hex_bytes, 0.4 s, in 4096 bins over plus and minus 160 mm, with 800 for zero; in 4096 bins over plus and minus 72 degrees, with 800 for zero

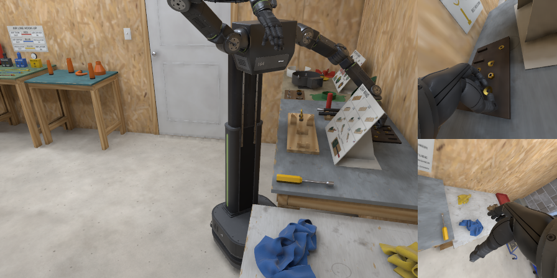R 219 177 1117, 0 100 0, 44 0 -90, 81, tips 13 -10 103, 18 89 104, 3 90 105, -11 90 102, -24 88 86. L 903 709 1564, -13 99 -5, -32 1 95, 11, tips 15 -23 90, 15 -55 92, 5 -37 62, -8 -34 55, -18 -33 50. Base. Camera 1595, -1 43 90, 100 3 0

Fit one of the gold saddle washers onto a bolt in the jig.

7FB8008018008008000008008008008008008008008008008008008008008008007FE804817800800800F467FF7D67FF80984A800800800800800800800800800800800800800
